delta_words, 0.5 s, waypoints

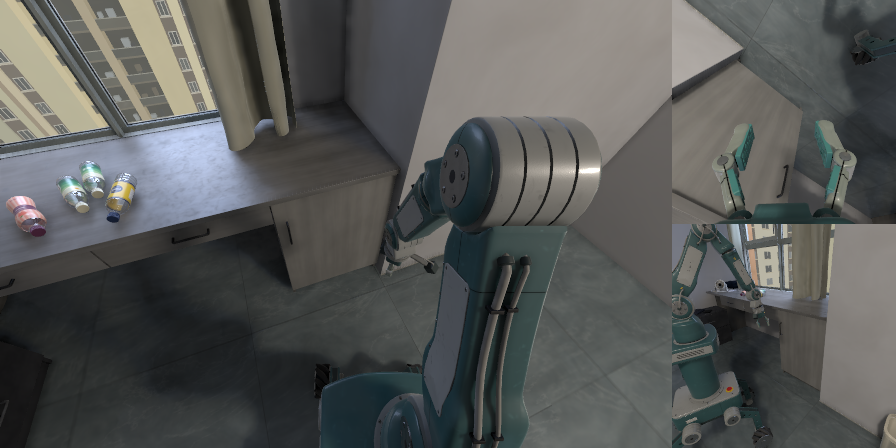R 165 662 405, 7 98 19, -48 20 -85, 50. Base. Head 0 50. Camera 1040, 0 77 64, 100 0 0

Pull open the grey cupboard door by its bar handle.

R left 143 down 76 away 88 tipaway 17 cw 16 tipleft 17 close 9 B500500500 E499500
